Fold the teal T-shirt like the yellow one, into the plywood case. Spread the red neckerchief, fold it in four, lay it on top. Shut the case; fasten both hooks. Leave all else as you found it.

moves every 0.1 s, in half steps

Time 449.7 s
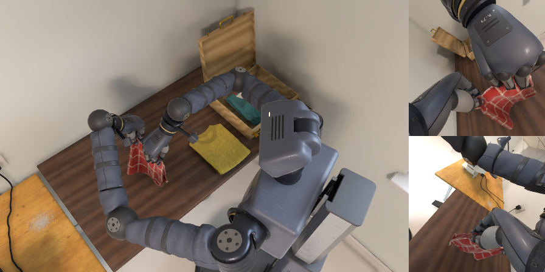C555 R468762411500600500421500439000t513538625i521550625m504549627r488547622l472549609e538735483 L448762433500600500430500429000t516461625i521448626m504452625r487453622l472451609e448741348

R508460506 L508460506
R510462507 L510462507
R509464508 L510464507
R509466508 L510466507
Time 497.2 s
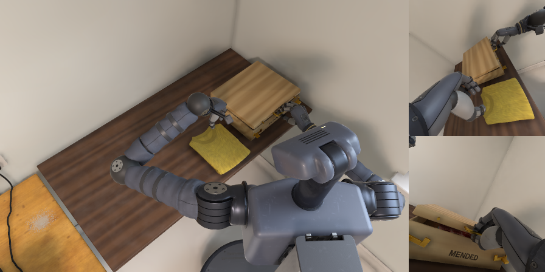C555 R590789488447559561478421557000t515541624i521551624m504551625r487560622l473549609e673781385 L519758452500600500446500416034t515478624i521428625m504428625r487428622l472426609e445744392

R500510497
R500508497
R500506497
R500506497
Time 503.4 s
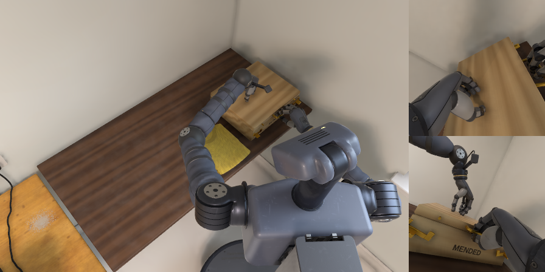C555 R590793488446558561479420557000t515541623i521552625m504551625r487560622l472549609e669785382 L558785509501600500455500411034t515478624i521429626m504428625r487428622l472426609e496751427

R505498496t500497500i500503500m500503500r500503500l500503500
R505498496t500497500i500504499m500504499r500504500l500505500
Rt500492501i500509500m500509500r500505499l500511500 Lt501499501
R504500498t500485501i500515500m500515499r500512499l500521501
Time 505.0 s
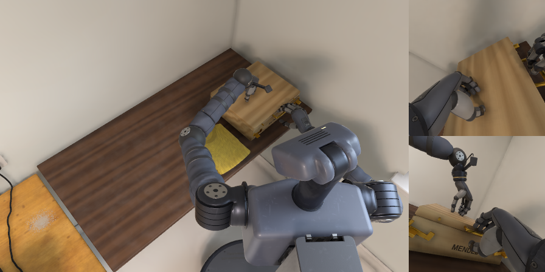C555 R591792486446558561479420557032t514524624i521570625m504570625r488571621l473573609e671784381 L558785509500600500455500411034t515478624i521429625m504428625r487428622l472426609e497751427

R499504504
R499504504
hold
hold
R506500495 Li500499500
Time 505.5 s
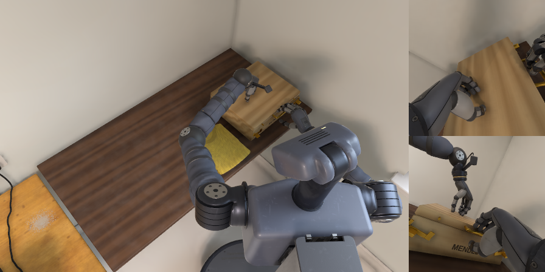C555 R591792487446558561479420557032t514524624i521570625m504570625r488571621l473573609e670785381 L558785509500600500455500411034t516478624i521429625m504428625r487428622l472426609e497751427

R513496485
R516496480 L498514499
R516498477 Lt501500500
R512500472
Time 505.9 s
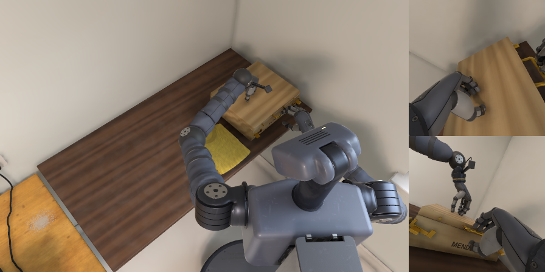C555 R594791482446558561479420557032t514524624i521570625m504570625r488571621l473573609e674784377 L558785509500600500455500411034t516477624i521429625m504428625r487428622l472426609e497751427

R509504470 Li500499501
R504506469
R498506467
R495506472 Lt500501501
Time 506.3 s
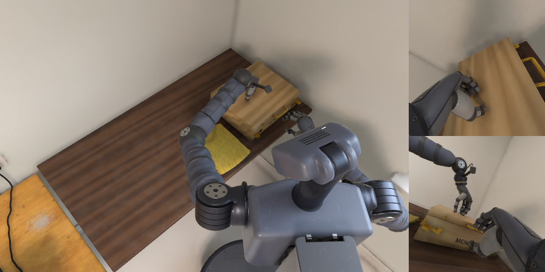C555 R595792475446558561479420557032t514524624i521570625m504570625r488571621l473573609e675785369 L558785509500600500455500411034t516478624i521429626m504428625r487428622l472426609e497752427

R493506478
R496504488
Lt499501500
hold
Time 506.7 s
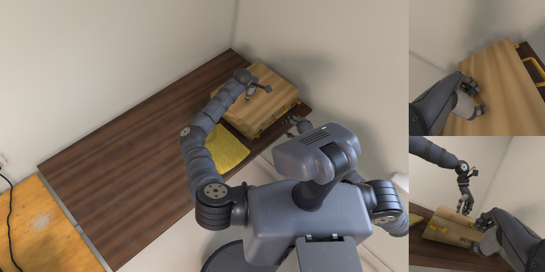C555 R595792472446558561479420557032t514524624i521570625m504570625r488571621l473573609e675785366 L558785509500600500455500411034t516477625i521429626m504428625r487428622l472426609e497751427

hold
R499502502t502510501i500514501m500512501r500513501l503502501 Li500498500
Ri499516501m500516503r500516502l503512499 Lt498501500
Rt501509500i500516500m500516502r500516501l501514498
Ri501516499m500517501r499516499l498514498
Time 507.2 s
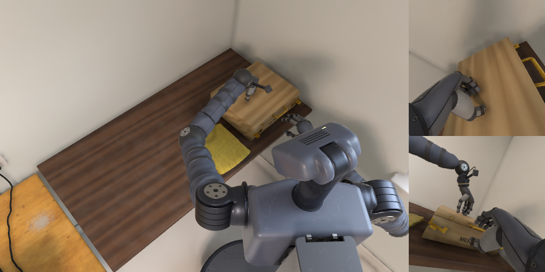C555 R594792472446558561479420557038t516533625i521585626m504585627r488586623l475583608e674785366 L558785509500600500455500411034t516477624i521429625m504428625r487428622l472426609e497752427

Ri501516498m500517500r499516498l496513497 Lt498502500i501498500
Ri501516497m500517499r499516497l496513496
Ri501516495m500517497r499516496l497513495
Ri501516494m500517496r499516495l497513494
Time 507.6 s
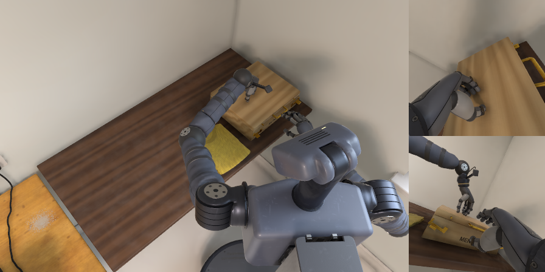C555 R594793472446558561479420557057t516534624i522605623m504606626r486606620l471600604e674785366 L558785509500600500455500411034t516477624i521428625m504428625r487428622l472426609e497751427

Ri501515493m500517495r499516494l497512493
Ri501515492m500516494r499513495l497511492 Lt498501500i500499500
Ri501512494m500514494r499509496l497509493 Lt499495499i500502500m500501500
Rm500510495r499507497 Lt500490498i500505499m500502499
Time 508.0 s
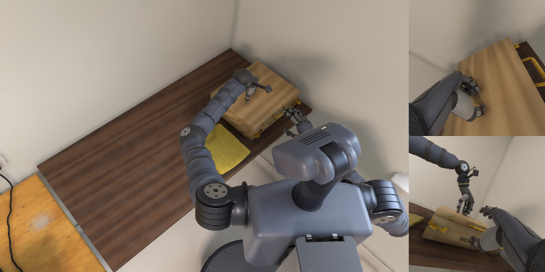C555 R594793472446558561479420557077t516534624i524625614m504627620r485623614l467614595e674785366 L558785509500600500455500411034t516477624i521428625m504428625r487428622l472426609e497751427

R499502502501500498500i501505497m500507497r500506497 L497514500t500486497i500507499m500503499
R492504494504500498500i500503497m500505498r500505498 Lt501490498
R485506487507502497500m500504499r500504498 L497514498t499509502i500499501m500498501
R478508482509504494500m500503499 Lt499512503m500498501
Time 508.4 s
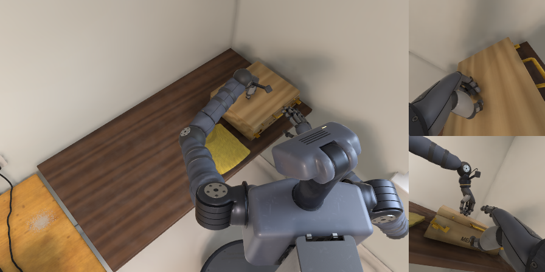C555 R593793470447557563478419554083t516534624i524630610m504635616r485630610l466617593e672788364 L558786509501600501455501411021t516467622i521431625m504431624r487428622l472426609e497752427

R480508486508504496500t501501500i500501500 Li500497501m500498501
R489504495t501501499 L497516498t500507501
R497502500501500498500t500499500 Lt500507501
Lt500508501
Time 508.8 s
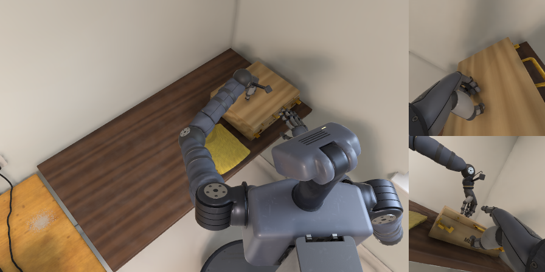C555 R590794468449555566477417552084t517535624i524631610m504637616r485631610l466617593e668791361 L558785509501600500455501411029t515474624i521429625m504429625r487428622l472426609e497752427

Lt500508501i500498501
R494504498503500500500 Lt500508501
R487508491504502498500t500499500 Lt500508501
R480514486507504497500 Li500497500
